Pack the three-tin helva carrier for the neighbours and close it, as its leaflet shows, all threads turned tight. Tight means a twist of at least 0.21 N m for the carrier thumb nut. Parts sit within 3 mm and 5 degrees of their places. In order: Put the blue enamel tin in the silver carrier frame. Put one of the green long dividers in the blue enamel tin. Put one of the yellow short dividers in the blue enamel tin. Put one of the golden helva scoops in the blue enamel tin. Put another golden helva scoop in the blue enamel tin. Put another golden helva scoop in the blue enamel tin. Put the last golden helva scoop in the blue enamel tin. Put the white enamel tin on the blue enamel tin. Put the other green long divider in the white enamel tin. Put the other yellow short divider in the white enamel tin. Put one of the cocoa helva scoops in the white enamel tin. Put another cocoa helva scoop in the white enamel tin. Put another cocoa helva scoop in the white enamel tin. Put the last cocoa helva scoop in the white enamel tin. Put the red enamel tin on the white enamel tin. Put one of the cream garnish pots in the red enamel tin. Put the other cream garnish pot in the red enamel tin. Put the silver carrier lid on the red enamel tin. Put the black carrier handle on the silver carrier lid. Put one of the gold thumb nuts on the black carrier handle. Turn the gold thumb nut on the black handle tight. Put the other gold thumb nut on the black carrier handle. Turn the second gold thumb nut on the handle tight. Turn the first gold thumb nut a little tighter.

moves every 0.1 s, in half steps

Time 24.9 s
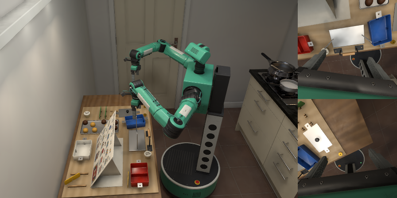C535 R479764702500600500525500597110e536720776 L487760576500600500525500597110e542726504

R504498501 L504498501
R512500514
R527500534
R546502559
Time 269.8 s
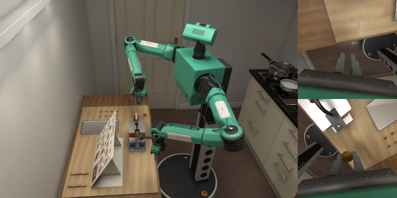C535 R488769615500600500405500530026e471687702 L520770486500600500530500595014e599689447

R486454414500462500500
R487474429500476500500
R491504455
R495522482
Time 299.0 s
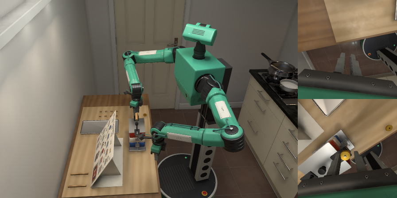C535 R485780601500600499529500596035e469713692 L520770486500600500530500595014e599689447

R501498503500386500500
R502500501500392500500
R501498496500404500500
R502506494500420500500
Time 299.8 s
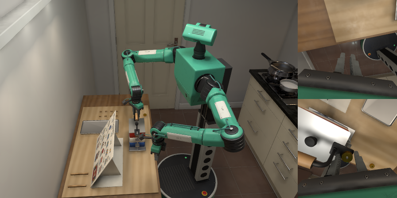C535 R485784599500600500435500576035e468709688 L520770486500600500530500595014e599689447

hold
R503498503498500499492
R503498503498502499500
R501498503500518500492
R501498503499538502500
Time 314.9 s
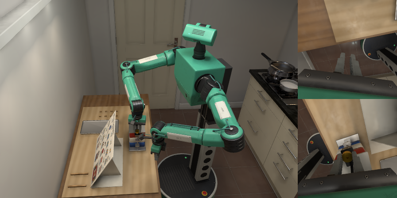C535 R488782553500600500400500507025e469711643 L520770486500600500530500595014e599689447

R501512503500516500500
R501504503500536500500
R503498503498562499500
R503498503498582499500
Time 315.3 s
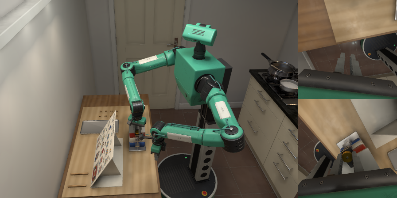C535 R488783553500600499408500540025e469713644 L520770486500600500530500595014e599689447

R503498503500598500500
R504498501499610502500
R504498501499614502500
R504498501499614502500
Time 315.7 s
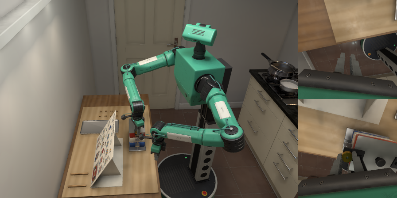C535 R488783553499600500465500594025e470717644 L520770486500600500530500595014e599689447

R502498501498614499500
R502498501497614501500
R502498501499614502500
R502498501497614501500e511534499
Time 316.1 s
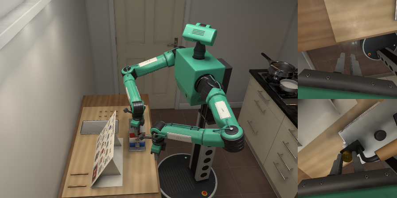C535 R488783553499600500546500589025e471721644 L520770486500600500530500595014e599689447

R502498501497614501500
R502498501497616501500
R502498501499616502500
R502496501499614502500
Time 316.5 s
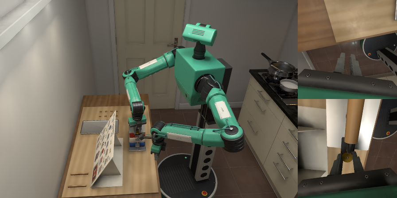C535 R488783553500600501597500525025e473728644 L520770486500600500530500595014e599689447

R502496501499614502500
R502496501499614502500e517538499
R502496501499614504500
R501496503499614504500
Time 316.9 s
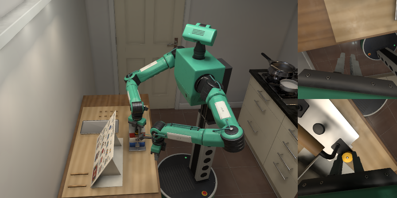C535 R488783553500600501583500445025e477736645 L520770486500600500530500595014e599689447

R501496503499616502500
R503496503499616502500
R503496503499614502500e510516495
R504496501499614502500
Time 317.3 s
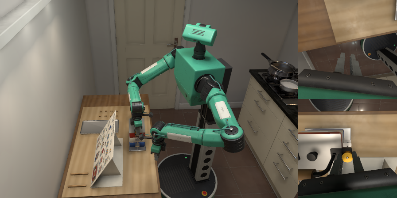C535 R488783553501600501514501401025e480742645 L520770486500600500530500595014e599689447

R503496503499614502500e501498496
R504496501499614502500
R504496501500606500500
R504496501500596500500
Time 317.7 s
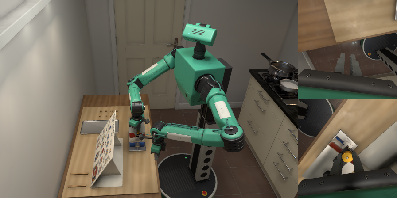C535 R488784553501600500439501421025e482745645 L520770486500600500530500595014e599689447

R504496501500582500500
R504496501500564500500
R504496501500536500500
hold
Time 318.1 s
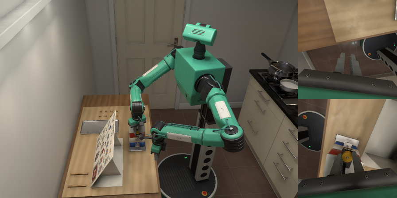C535 R488784553501600500413501450025e485749644 L520770486500600500530500595014e599689447

hold
R504496501500500500510
hold
hold
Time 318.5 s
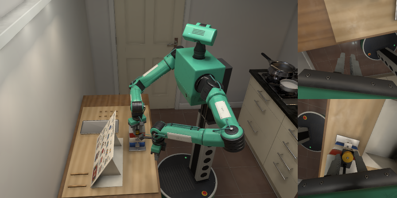C535 R489783553501600500413501450035e485749644 L520770486500600500530500595014e599689447

hold
R501498504500496500500
R501494503499482502500
R502488501499462502500
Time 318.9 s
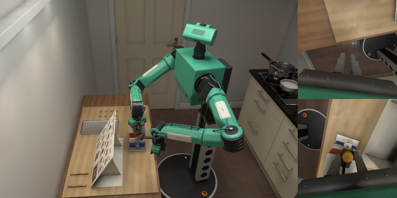C535 R489783553500600500418500443035e485749644 L520770486500600500530500595014e599689447

R501482498499438502500e470454497
R501480498500420500500e459432497
R501484496500404500500e464434495
R501490496500392500500e477452493
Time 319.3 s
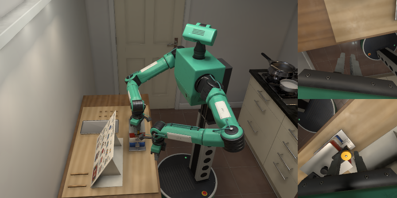C535 R489780552500600500467500406035e478737644 L520770486500600500530500595014e599689447

R501496498500388500500
R502496501501386498500
R503498503501386498500
R501498503500386500500
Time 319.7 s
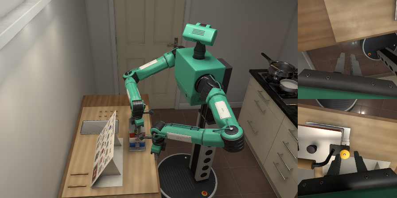C535 R489779551500600500548500412035e474730643 L520770486500600500530500595014e599689447

R501498503500386500500
R501498503501386498500
R501498503501386498500
R501498503498386499500
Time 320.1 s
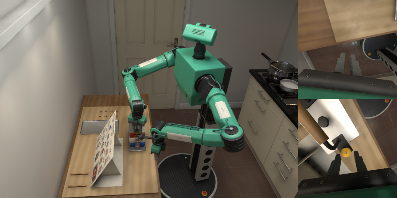C535 R489779551500600501597500477035e472723643 L520770486500600500530500595014e599689447

R503498503498386499500
R501498504500388500500
R501496503500386500500
R501496503500386500500
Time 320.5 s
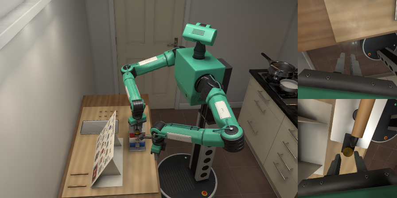C535 R489779551499600500582501557035e470717643 L520770486500600500530500595014e599689447

R501498503501386498500
R501498503501386498500
R501498503500386500500
R503498503500386500500e499490496
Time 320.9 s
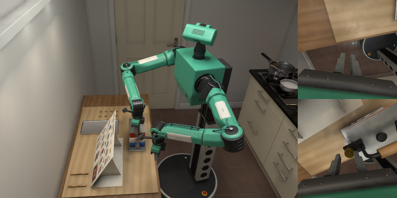C535 R489779551500600500512500599035e470713642 L520770486500600500530500595014e599689447

R503498505500388500500
R502500507500390500500
R499506510500400500500
R501512511501412498500
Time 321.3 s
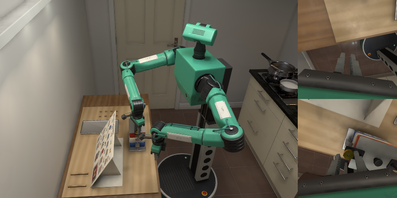C535 R489780552500600500440500580035e469710642 L520770486500600500530500595014e599689447

R501514509500430500500
R500514506500450500500
R501508504500472500500
hold
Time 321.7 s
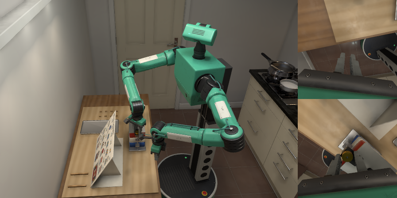C535 R488783553500600500418500557035e469710643 L520770486500600500530500595014e599689447

hold
R501498503
R501498503500500500465
hold
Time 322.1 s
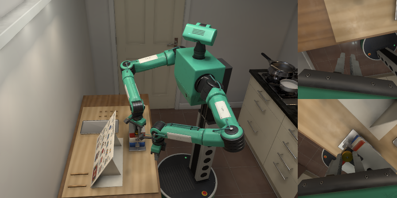C535 R488783553500600500418500557027e469710643 L520770486500600500530500595014e599689447

R501500503500504500500
R501500504499518502500
R501500504499538502500
R501500504500562500500
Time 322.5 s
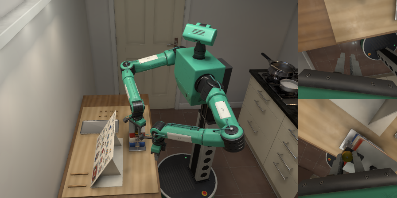C535 R488783553500600500431500572027e469710643 L520770486500600500530500595014e599689447

R501500503500584500500
R501500503500602500500
R501500503500610500500
R501500503500614500500
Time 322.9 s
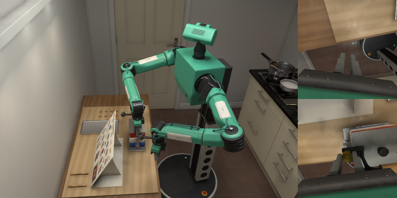C535 R488783553500600500498500600027e469714643 L520770486500600500530500595014e599689447

R503500503499616502500
R503500503499616502500
R503500503500616500500
R503500503498616499500e508532502
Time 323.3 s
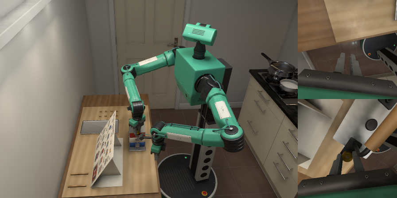C535 R488783553500600500574500567027e470718644 L520770486500600500530500595014e599689447

R503500503497616501500
R503500503499616502500
R503500503499616502500
R503500503499616502500
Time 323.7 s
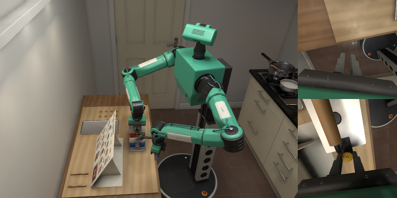C535 R488783553500600500599500489027e472724645 L520770486500600500530500595014e599689447

R503500503499616502500
R503500503499616502500
R503500503499616502500e516540501
R503500503499616502500
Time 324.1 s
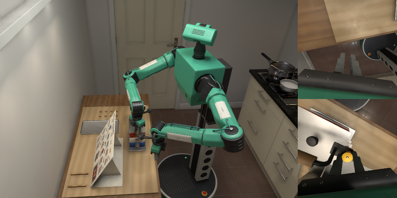C535 R488783553500600500557500418027e474731645 L520770486500600500530500595014e599689447

R503500503499616502500
R503500503499616502500
R503500503500616500500
R503500503500616500500
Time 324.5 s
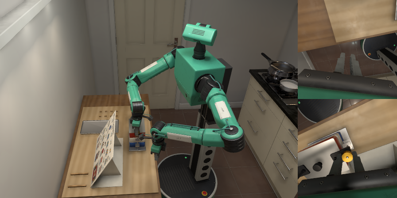C535 R488783553500600500476500403027e478738645 L520770486500600500530500595014e599689447

R503500503498614499500
R503500503497608501500
R503500503499600502500
R503500503500584500500
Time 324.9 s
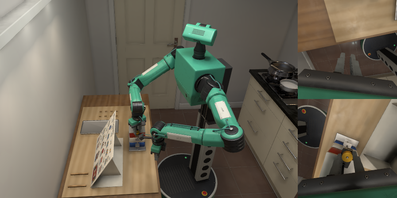C535 R488783553500600500415500447027e483746645 L520770486500600500530500595014e599689447

R503500503498564499500
R503500503498536499500
hold
hold
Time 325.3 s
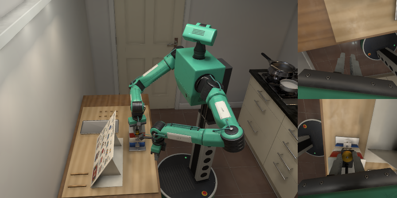C535 R488783553500600500405500468027e485749644 L520770486500600500530500595014e599689447

R503500503500500500510
R503500503500500500508
hold
hold
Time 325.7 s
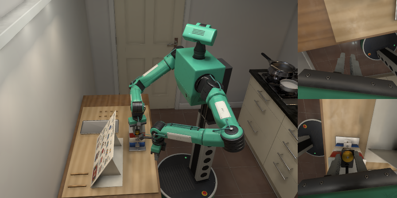C535 R488784553500600500405500468035e485749644 L520770486500600500530500595014e599689447

R502498501500496500500
R502494501500480500500
R502488501500460500500
R502482501500436500500
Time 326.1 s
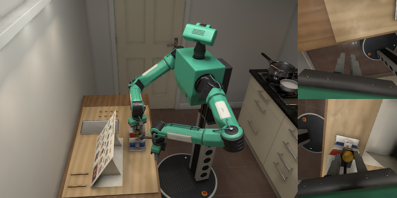C535 R489782553500600500414500449035e484747644 L520770486500600500530500595014e599689447

R501480498500414500500
R501484496500398500500e463436497
R502492494500388500500e466434495
R501496498500384500500
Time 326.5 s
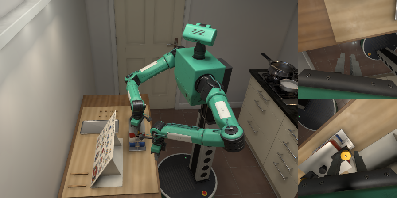C535 R489780551499600500473500404035e477736643 L520770486500600500530500595014e599689447

R502498501501382498500
R501496503501382498500
R501496503500382500500
R501498503500384500500
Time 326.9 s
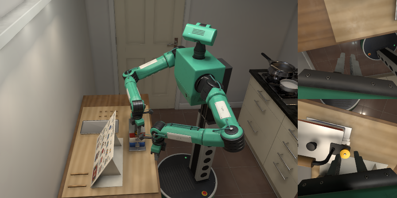C535 R489780551499600500556501417035e474728643 L520770486500600500530500595014e599689447

R503498503501382498500
R501498503501382498500
R501498503500382500500
R501498503500382500500
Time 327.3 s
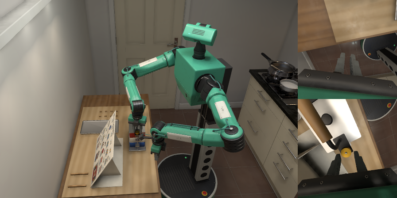C535 R489780551499600500599501489035e472721643 L520770486500600500530500595014e599689447

R501498503501382498500
R503498503501384498500
R501498503501384498500e497486497
R501498504500382500500
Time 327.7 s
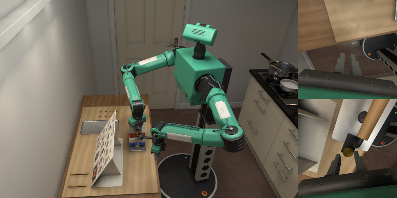C535 R489780551500600501573500568035e470716642 L520770486500600500530500595014e599689447

R501498503500382500500
R501496503500382500500
R503498503501382498500
R501498504501384498500
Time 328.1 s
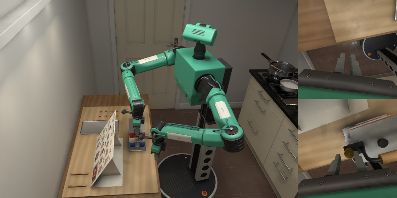C535 R489780551500600500495500600035e469712642 L520770486500600500530500595014e599689447

R500500506500386500500
R501506509500394500500
R501512511500408500500
R501516511502428501500
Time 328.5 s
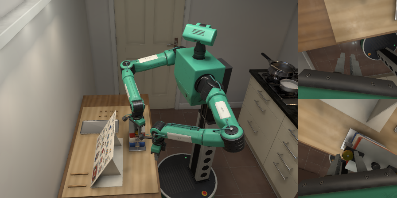C535 R488782553499600500430500571035e469709642 L520770486500600500530500595014e599689447

R500514506500446500500
R501508503500470500500
R501502504500490500500
hold
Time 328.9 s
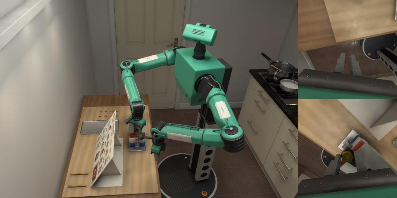C535 R488784553500600500418500557035e469709642 L520770486500600500530500595014e599689447

R503498503500500500500
R503498503500500500465
hold
R501496503500504500500
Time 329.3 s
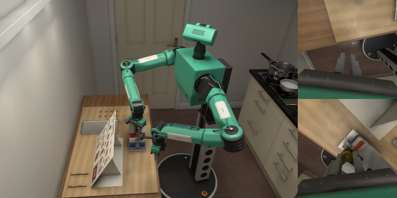C535 R489784553500600500418500557027e469709642 L520770486500600500530500595014e599689447

R501496503500518500500
R501496503500538500500
R501496503500562500500
R501496503498584499500
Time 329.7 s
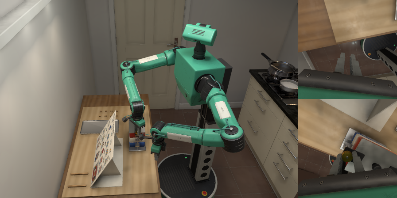C535 R489784553500600500442500581026e469710642 L520770486500600500530500595014e599689447

R501496503498600499500
R501496503500610500500
R501496503500616500500
R501496503499616502500
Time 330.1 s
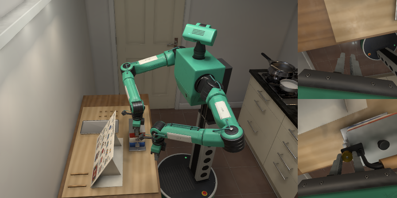C535 R489784553500600500519500598026e469714643 L520770486500600500530500595014e599689447

R501496504499616502500e506526502
R501498504500616500500
R501498504500616500500
R503498505499616502500
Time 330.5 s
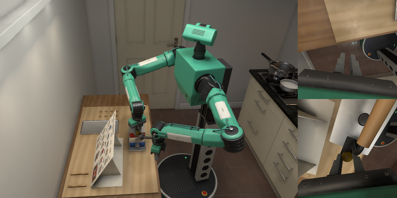C535 R488784553500600500586500551026e471719644 L520770486500600500530500595014e599689447

R503498505499616502500
R503498505500616500500
R503498505500616500500
R504498506500616500500
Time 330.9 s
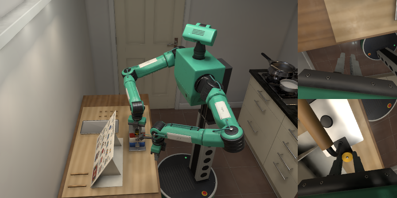C535 R488784553500600500595500468026e472724645 L520770486500600500530500595014e599689447

R504498506500616500500
R504498506500616500500e515536499
R504498506500616500500
R505498504500614500500
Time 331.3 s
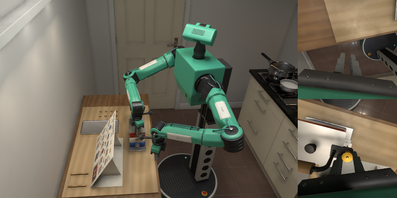C535 R488784553500600499538500408026e475731646 L520770486500600500530500595014e599688447

R505498504500614500500
R505498504500616500500
R505498504500616500500
R506498502500614500500
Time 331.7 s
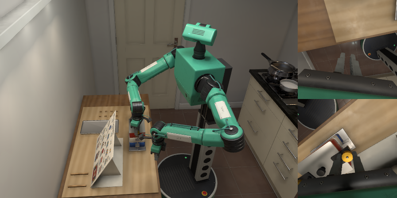C535 R488784553500600500456500410026e478739646 L520770486500600500530500595014e599689447

R506498502500608500500
R506498502500600500500
R506498502500584500500
R506498502498564499500
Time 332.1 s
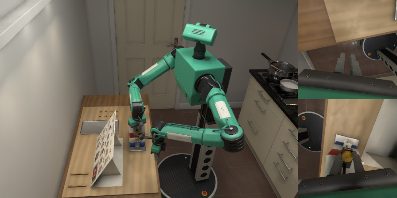C535 R488784553500600500410500457026e482746645 L520770486500600500530500595014e599689447

R506498502498536499500
hold
hold
R506498502500500500510
